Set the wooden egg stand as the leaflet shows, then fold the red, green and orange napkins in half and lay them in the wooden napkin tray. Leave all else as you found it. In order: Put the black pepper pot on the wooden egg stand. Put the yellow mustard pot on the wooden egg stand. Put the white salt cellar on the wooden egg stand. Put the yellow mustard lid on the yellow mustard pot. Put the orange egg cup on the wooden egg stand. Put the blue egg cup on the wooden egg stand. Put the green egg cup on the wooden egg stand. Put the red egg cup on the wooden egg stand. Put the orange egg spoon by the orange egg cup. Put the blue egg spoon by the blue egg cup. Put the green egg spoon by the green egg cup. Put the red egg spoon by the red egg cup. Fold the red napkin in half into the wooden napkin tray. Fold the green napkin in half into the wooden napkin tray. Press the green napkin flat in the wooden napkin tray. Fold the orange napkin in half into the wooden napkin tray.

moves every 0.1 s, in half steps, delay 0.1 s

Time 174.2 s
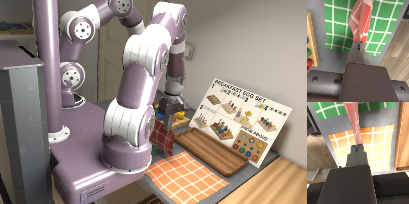C524 R530627472500600500578500563002e514518430 L505628504500600500422500438002e472514481

hold
hold
hold
hold
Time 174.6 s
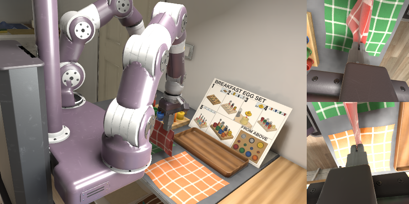C524 R530627472500600500578500563002e514518430 L505628504500600500422500438002e472514481

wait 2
R509496491 L509496491
R521496484502500498500 L521496484502500498500
R536494475 L536494473
R549492468502498496500 L547492466502498496500
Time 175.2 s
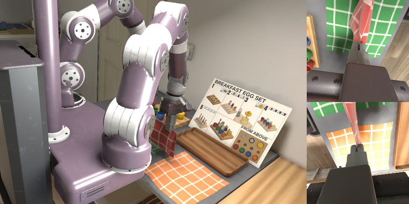C524 R533627470501600501578499563002e515517429 L508627502501600501422501438002e473514480

R555490465504498496500 L553492463504498496500
R553492463504500496500 L553492463504500496500
R553492463502500496500 L553492463502500496500
R553490465502500496500 L553492463501498494500
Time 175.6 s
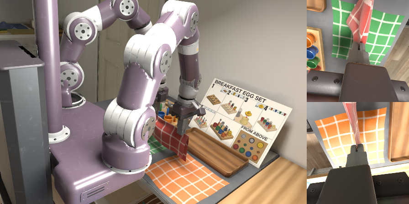C524 R545625463503600503577496563002e520515424 L519626495502600503422504437002e477515476

R556490469502500496500 L553492467501498494500
R558492473501498494500 L556492471504500496500
R561494483503498494500 L561492481503500494500
R563494491505500492500 L563494491505498492500
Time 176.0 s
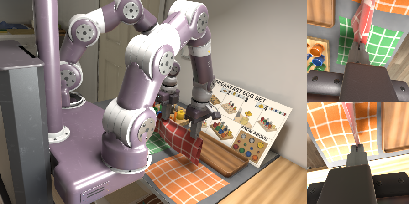C524 R558624457505600505577493564002e525515420 L531624488505600505423508437002e482517471

R564494503507500489500 L562494503507500489500
R563494513509500487500 L561494513509500487500
R560496521509500487500 L560496523509500487500
R559496527509500487500 L559498529509500489500
